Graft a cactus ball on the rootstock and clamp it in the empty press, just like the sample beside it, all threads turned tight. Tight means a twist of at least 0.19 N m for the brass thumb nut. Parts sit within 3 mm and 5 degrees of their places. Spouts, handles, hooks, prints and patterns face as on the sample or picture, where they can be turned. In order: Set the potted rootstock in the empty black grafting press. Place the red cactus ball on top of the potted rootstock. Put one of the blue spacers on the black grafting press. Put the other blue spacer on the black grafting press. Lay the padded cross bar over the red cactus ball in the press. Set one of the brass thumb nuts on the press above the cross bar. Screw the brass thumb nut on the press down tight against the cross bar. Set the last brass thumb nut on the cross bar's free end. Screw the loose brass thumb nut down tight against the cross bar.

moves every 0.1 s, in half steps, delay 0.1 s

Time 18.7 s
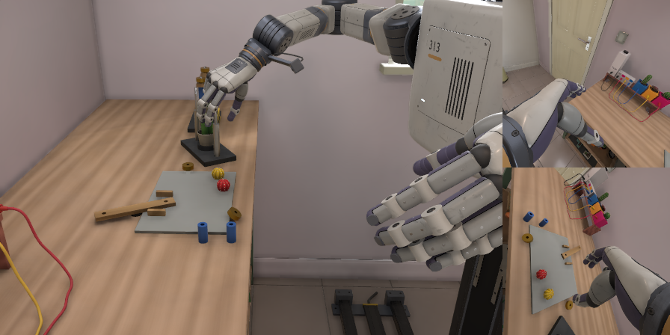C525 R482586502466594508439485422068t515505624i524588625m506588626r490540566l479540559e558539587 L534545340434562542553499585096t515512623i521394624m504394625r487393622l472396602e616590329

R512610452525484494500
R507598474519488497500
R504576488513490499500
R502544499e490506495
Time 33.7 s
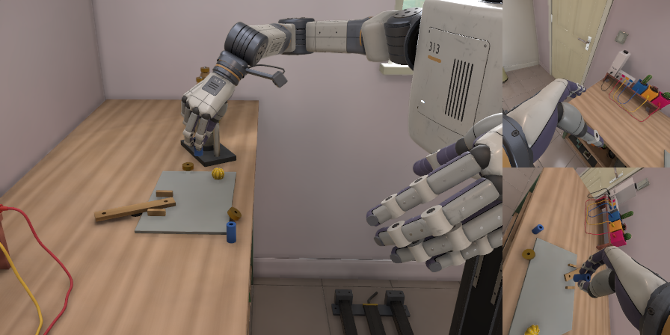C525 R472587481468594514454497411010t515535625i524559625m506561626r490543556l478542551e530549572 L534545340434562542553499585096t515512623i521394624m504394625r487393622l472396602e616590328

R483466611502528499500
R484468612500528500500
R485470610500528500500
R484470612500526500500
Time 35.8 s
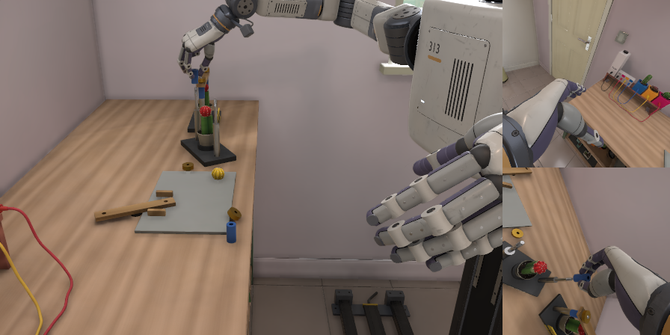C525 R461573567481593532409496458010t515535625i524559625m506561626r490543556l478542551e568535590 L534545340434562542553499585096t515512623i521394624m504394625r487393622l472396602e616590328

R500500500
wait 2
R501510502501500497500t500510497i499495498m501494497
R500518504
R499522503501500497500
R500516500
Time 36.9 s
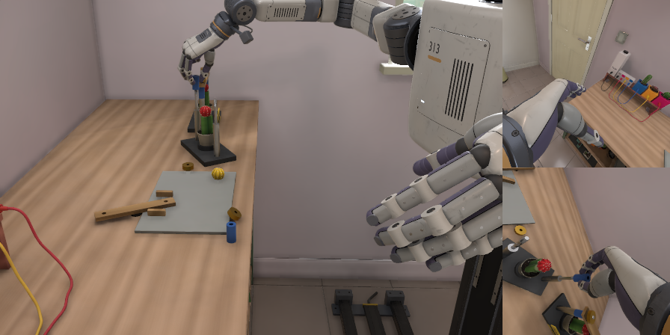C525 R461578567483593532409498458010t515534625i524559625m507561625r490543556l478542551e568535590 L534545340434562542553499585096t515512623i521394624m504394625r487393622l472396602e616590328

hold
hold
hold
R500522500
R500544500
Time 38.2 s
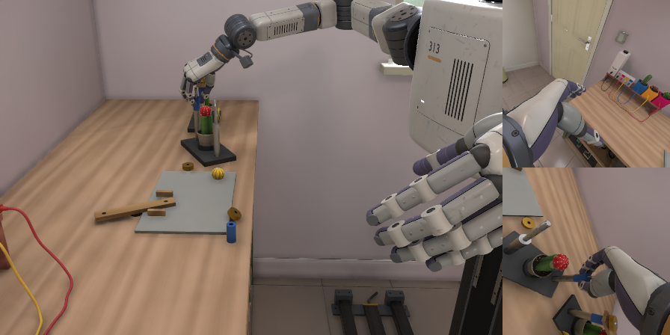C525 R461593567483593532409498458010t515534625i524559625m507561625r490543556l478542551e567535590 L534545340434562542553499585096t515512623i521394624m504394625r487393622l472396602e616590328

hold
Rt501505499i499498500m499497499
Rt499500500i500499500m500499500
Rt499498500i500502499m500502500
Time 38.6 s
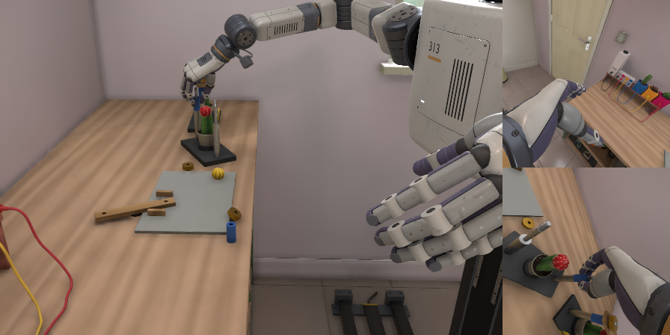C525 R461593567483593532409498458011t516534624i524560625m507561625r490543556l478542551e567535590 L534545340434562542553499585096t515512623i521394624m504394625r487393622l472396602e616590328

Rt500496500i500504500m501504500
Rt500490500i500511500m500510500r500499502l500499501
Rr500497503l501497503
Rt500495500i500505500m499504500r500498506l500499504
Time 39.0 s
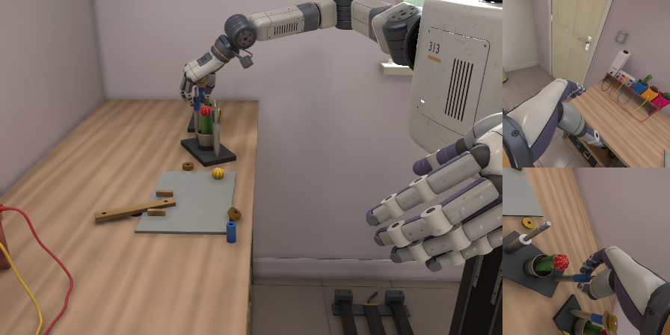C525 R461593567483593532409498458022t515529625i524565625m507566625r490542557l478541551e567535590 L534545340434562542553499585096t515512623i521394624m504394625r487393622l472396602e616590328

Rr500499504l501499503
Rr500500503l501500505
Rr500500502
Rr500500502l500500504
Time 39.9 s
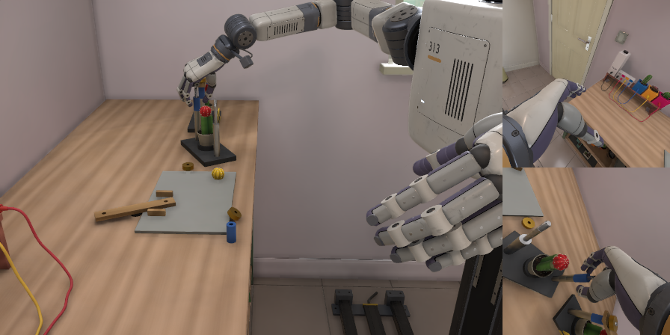C525 R461593567483593532409498458031t515524625i524570625m506570626r490540565l479539560e567535590 L534545340434562542553499585096t515512623i521394624m504394625r487393622l472396602e616590328

R500444500
R500434500
R505436482500496500500
R512444449499488498500
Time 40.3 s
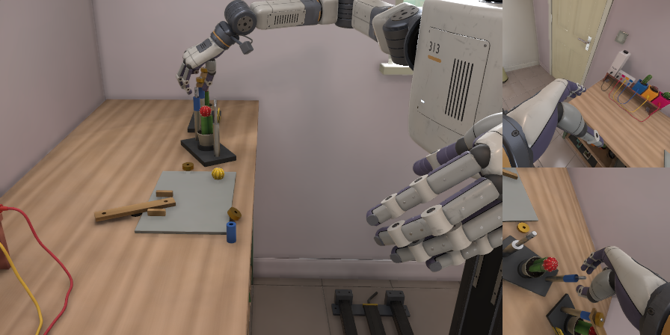C525 R461582567483593532409498458031t515524625i524570625m506570626r490540566l479539560e568535590 L534545340434562542553499585096t515512623i521394624m504394625r487393622l472396602e616590328

R521460415498482497500
R525478391496478498500
R530494383497476499500
R530504381497472499500
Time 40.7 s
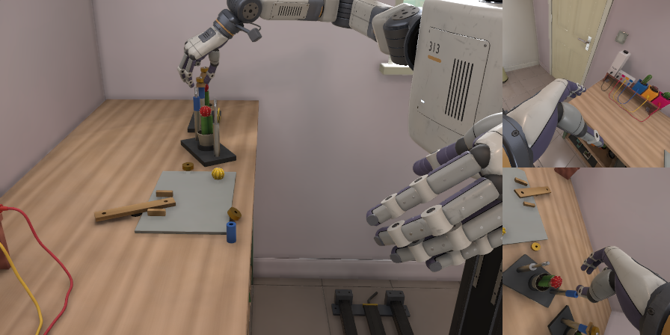C525 R465575550480594528415498447031t515524625i524570625m506570626r490540566l479539560e567535589 L534545340434562542553499585096t515512623i521394624m504394625r487393622l472396602e616590328

R530510381497470499500
R528514382497470499500
R530516381497470499500
R528516382496470500500
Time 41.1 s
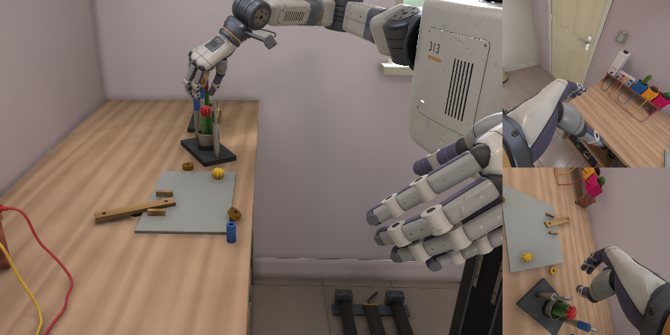C525 R471577527475594523427497431031t515524625i524570625m506570626r490540566l479539560e561537588 L534545340434562542553499585096t515512623i521394624m504394625r487393622l472396602e616590328

R530520383497470499500e446520483
R530522383497470499500e440518477 Le500500504
R530524383497470499500e434518471
R530526383500468500500
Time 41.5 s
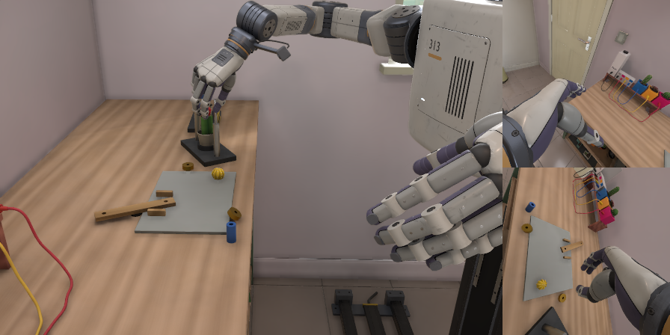C525 R476581504471594516443496418031t515524625i524570625m506570626r490540566l479539560e551541585 L534545340434562542553499585096t515512623i521394624m504394625r487393622l472396602e616590329

R530528383500468500500
R528530384501470502500
R528534384501472502500
R528536384503472501500
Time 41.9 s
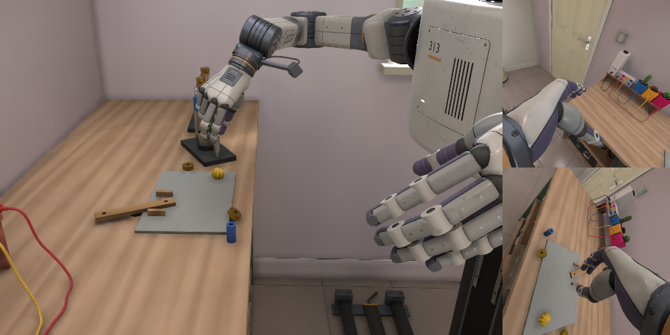C525 R482587481468594510461497408031t515524625i524570625m506570626r490540566l479539560e537547577 L534545340434562542553499585096t515512623i521394624m504394625r487393622l472396602e616590329

R528540384503472501500
R529544386504472502500
R528552392504474502500e438538419
R527558397502476503500e448538419
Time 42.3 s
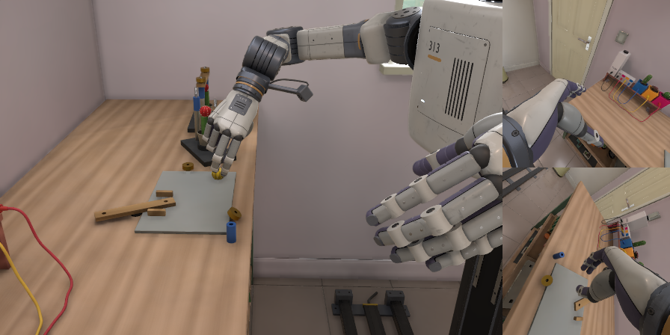C525 R487595458465594506479499402031t515524625i524570625m506570626r490540566l479539560e521555562 L534545340434562542553499585096t515512623i521394624m504394625r487393622l472396602e616590329

R521564418502480503500
R515566445502484503500
R507552474501490502500
R502526492
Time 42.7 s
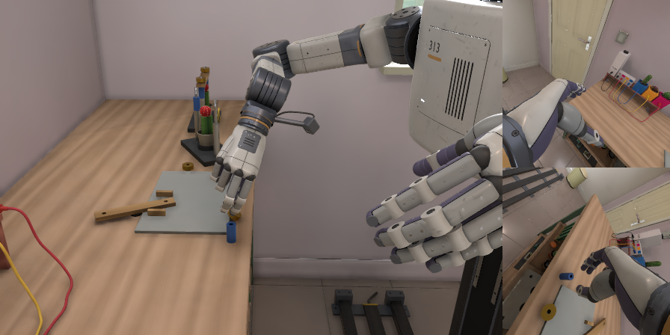C525 R491607444463593504491501400031t515524625i524570625m506570626r490540566l479539560e514563549 L534546340434562542553499585096t515512623i521394624m504394625r487393622l472396602e616590329

hold
hold
hold
R500524500
R500546500
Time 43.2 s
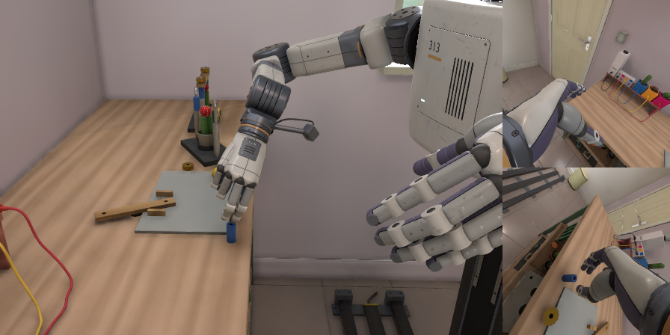C525 R491609443463593503492500400031t515524625i524570625m506570626r490540566l479539560e514564548 L534545340434562542553499585096t515512623i521394624m504394625r487393622l472396602e616590329

R501556502
R500544500
R500526500
hold
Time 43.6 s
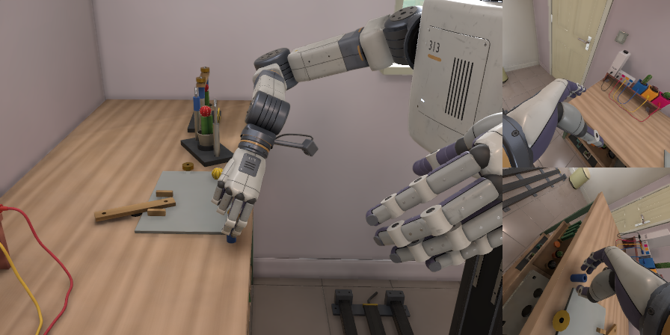C525 R491618443463593503492500400031t515524625i524570625m506570626r490540566l479539560e515569548 L534545340434562542553499585096t515512623i521394624m504394625r487393622l472396602e616590329

hold
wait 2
Rt500506500i500496501m500495500
hold
Rt500506500i500495500m500494500
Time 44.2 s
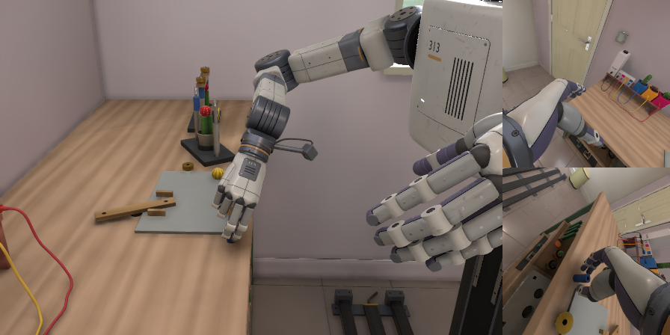C525 R491619443463593503492500400026t515527625i524568626m506568626r490540566l479539560e516569548 L534545340434562542553499585096t515512623i521394624m504394625r487393622l472396602e616590329

Rt500505500i500493500m500494500
Rt500505500i500493500m500494500
Rt500505500i500493500m500494500
Rt500501499i500494499m500494499
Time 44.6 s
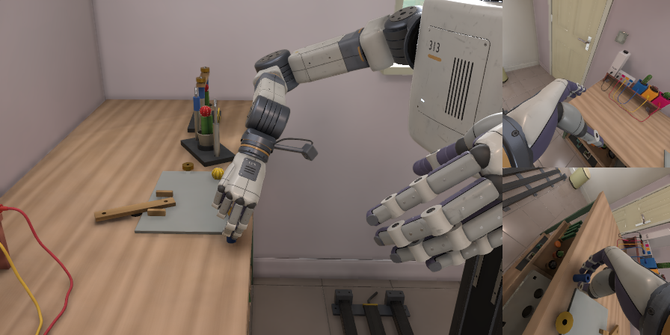C525 R491619443463593503492500400013t515532625i524561626m506561626r490540566l479539560e516569548 L534545340434562542553499585096t515512623i521394624m504394625r487393622l472396602e616590329

Rt500505499i499496499m500498499
Rt501510497i499496498m500498498r500501498l500500498
Rt502514496i499496498m500497498r500500497
Ri499495498l501500497
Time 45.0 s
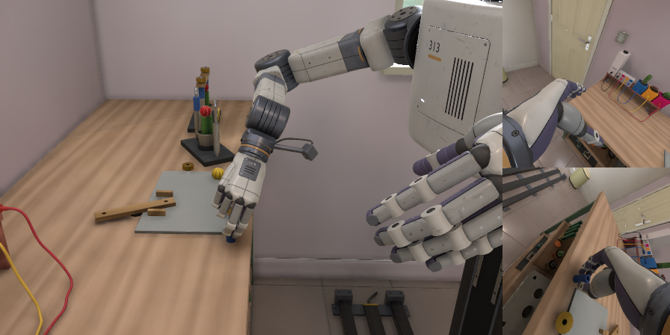C525 R491619443463593503492500400011t515533625i524559626m506559625r490540564l479539559e516569548 L534545340434562542553499585096t515512623i521394624m504394625r487393622l472396602e616590329

Rt501511497i498493498m500495498r500500497
Rr500500497l501501498
Rr500500497l500500498
hold
Rr500500497l500500498
R500488500
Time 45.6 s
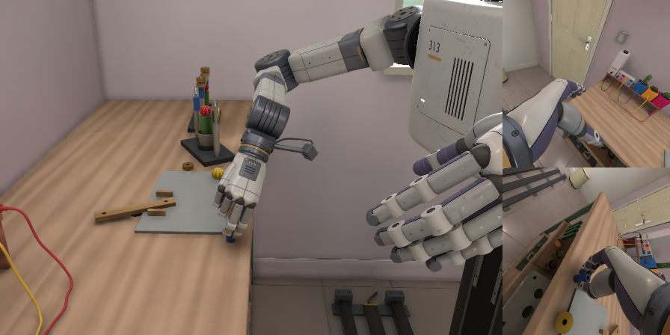C525 R491619443463593503492500400010t515533624i524559626m507559625r491540560l479540555e516569548 L534545340434562542553499585096t515512623i521394624m504394625r487393622l472396602e616590329

R498468501500502500500r499501498l500501498
R498442511499508498500
R495422529497514499500
R492412550498520497500r500501499l500501499
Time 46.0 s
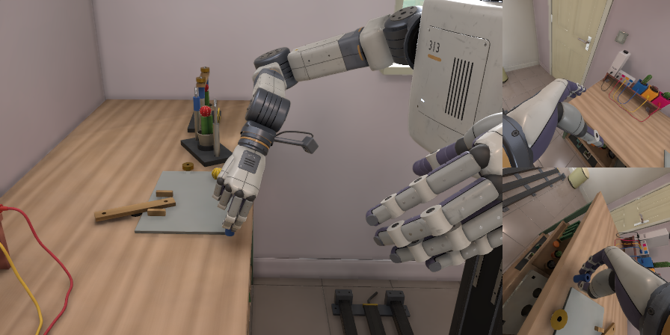C525 R491613444463593504490500400010t515533624i524559626m507559625r490541557l478541553e515567548 L534545340434562542553499585096t515512623i521394624m504394625r487393622l472396602e616590329

R489416571498522497500e521446555
R486424582498524497500e532446565
R486434592498526497500r500502499l500500499e544450569
R485440595498528497500e553456571
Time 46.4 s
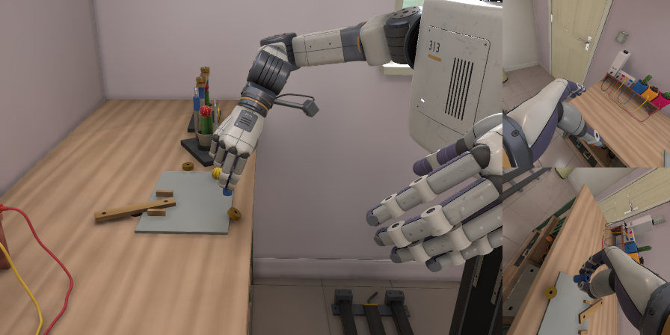C525 R489597456466594507476498403010t515533624i524559626m507559625r490541557l478541552e519558558 L534545340434562542553499585096t515512623i521394624m504394625r487393622l472396602e616590329

R483446599498528497500e559460566
R482450602499530498500e564462563
R483454603499530498500e570460560
R483458603499530498500
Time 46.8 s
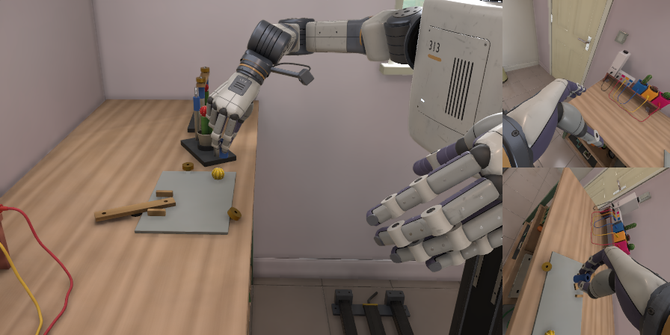C525 R486586475469594511458497409010t515533624i524559626m507559625r490543556l478541551e530550572 L534545340434562542553499585096t515512623i521394624m504394625r487393622l472396602e616590329

R483460606499528498500
R483462606500528500500
R482464609500528500500
R481468607500528500500
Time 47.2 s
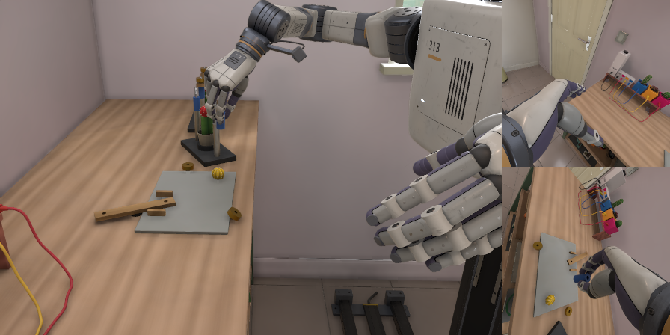C525 R483578496473595516441497419010t515533624i524559626m507559625r490543556l478541551e545543582 L534545340434562542553499585096t515512623i521394624m504394625r487393622l472396602e616590329

R481472610500528500500
R482474609501526502500
R482476612503526501500
R483482606503524501500
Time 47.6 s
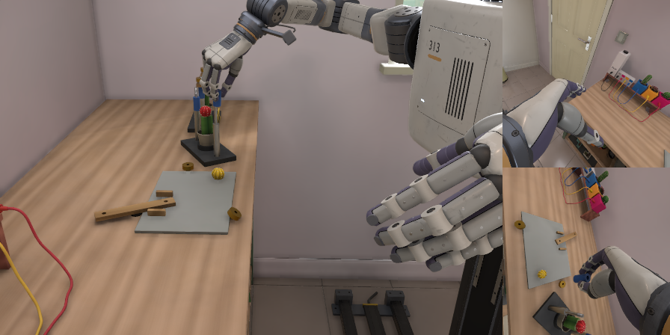C525 R479573518476595521427496431010t515533624i524559626m507559625r490543556l478541551e560538588 L534545340434562542553499585096t515512623i521394624m504394625r487393622l472396602e616590329

R485490598500522500500
R488504574500514500500
R494516542501508502500
R497520514
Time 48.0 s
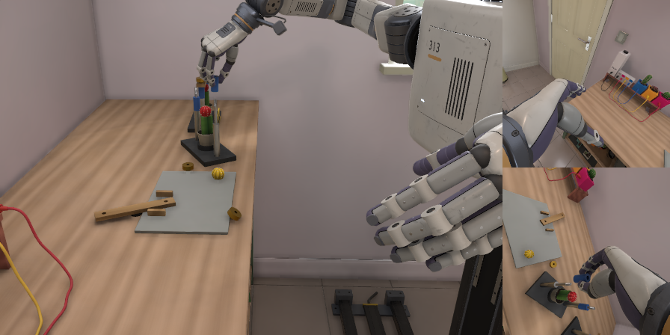C525 R477570537479595524418497442010t515533624i524559626m507559625r490543556l478541551e570534590 L534545340434562542553499585096t515512623i521394624m504394625r487393622l472396602e616590329

R500514500
R499508498
hold
hold
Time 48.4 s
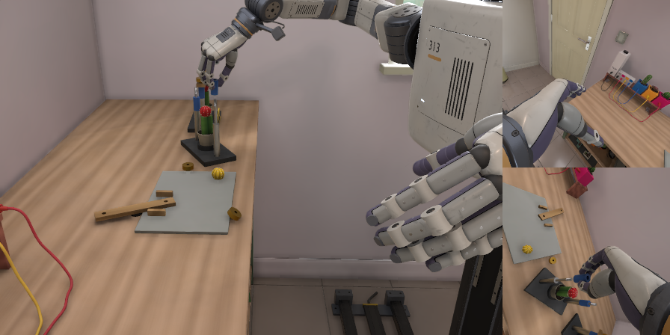C525 R476573538478594525418496443010t515533624i524559626m507559625r490543556l478541551e572534590 L534545340434562542553499585096t515512623i521394624m504394625r487393622l472396602e616590329

hold
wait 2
R501508502495500496500
R499516503491500494500
R500518504e503504501
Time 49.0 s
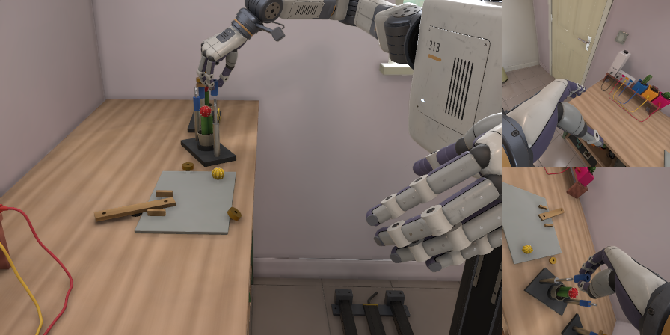C525 R476574538479595524418496443010t515533624i524559626m507559625r490543556l478541551e571534590 L534545340434562542553499585096t515512623i521394624m504394625r487393622l472396602e616590329

R501514502496500498500e500508500
R502512499
R499510498t499511497i499494498
R500508500
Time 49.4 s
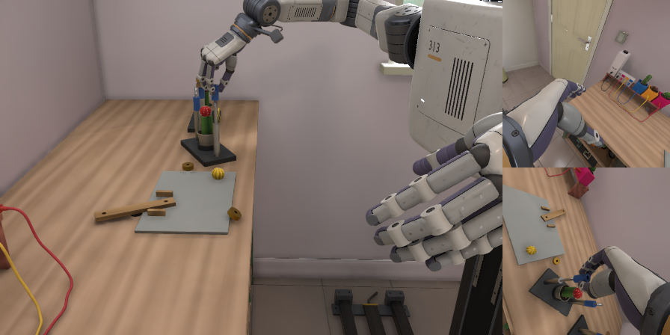C525 R477577539481596521418496443010t515533624i524559626m507559625r490543556l478541551e572535590 L534545340434562542553499585096t515512623i521394624m504394625r487393622l472396602e616590329

hold
hold
hold
R500516500
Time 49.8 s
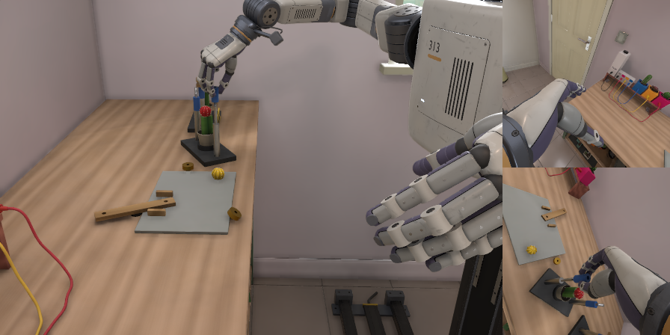C525 R477578539481596521418496443010t514534624i524559626m507559625r490543556l478541551e572535590 L534545340434562542553499585096t515512623i521394624m504394625r487393622l472396602e616590329

R499534498
R502548499t502511497
R502550499
R500546500
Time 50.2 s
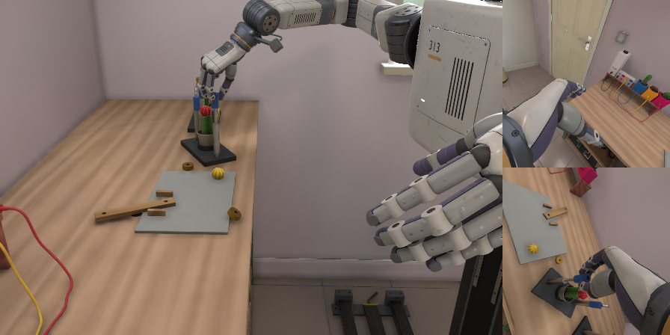C525 R477583538482596521418496443010t514534625i524559626m507559625r490543556l478541551e572535590 L534545340434562542553499585096t515512623i521394624m504394625r487393622l472396602e616590329

R500542500
R500532500
R500524500
hold
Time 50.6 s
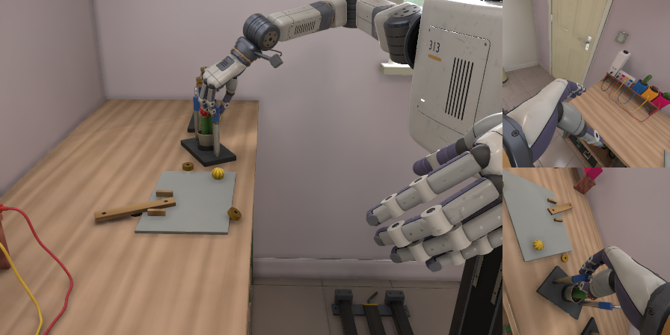C525 R477591539482596521418496443010t515534625i524559626m507559625r490543556l478541551e571534590 L534545340434562542553499585096t515512623i521394624m504394625r487393622l472396602e616590329

hold
hold
Rt500506498i500497499m500497499
Rt499500500i500499500m500499500
